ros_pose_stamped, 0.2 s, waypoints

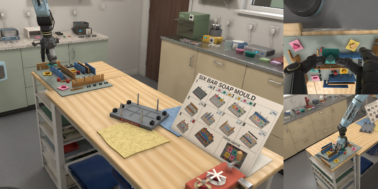R 669 206 127, 7 -3 -100, 40 92 0, 26, tips 0 -27 158, 30 96 176, 0 22 160, -30 95 176. Camera -442 -1201 681, 77 49 -40, 55 -83 5
pose: {position: {x: 0.6692, y: 0.2063, z: 0.1274}, orientation: {x: 0.204, y: 0.978, z: -0.009, w: 0.036}}
gripper: {position: 0.0256}
thumb: {thumb_x: 0.0000, thumb_y: -0.0266, thumb_z: 0.1583}
index: {index_x: 0.0303, index_y: 0.0960, index_z: 0.1761}
middle: {middle_x: 0.0000, middle_y: 0.0223, middle_z: 0.1603}
ring: {ring_x: -0.0303, ring_y: 0.0951, ring_z: 0.1759}

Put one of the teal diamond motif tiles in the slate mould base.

pose: {position: {x: 0.6657, y: 0.0966, z: 0.1531}, orientation: {x: 0.288, y: 0.957, z: -0.009, w: 0.031}}
gripper: {position: 0.0107}
thumb: {thumb_x: 0.0000, thumb_y: -0.0188, thumb_z: 0.1550}
index: {index_x: 0.0303, index_y: 0.0968, index_z: 0.1757}
middle: {middle_x: 0.0000, middle_y: 0.0108, middle_z: 0.1551}
ring: {ring_x: -0.0303, ring_y: 0.0956, ring_z: 0.1756}
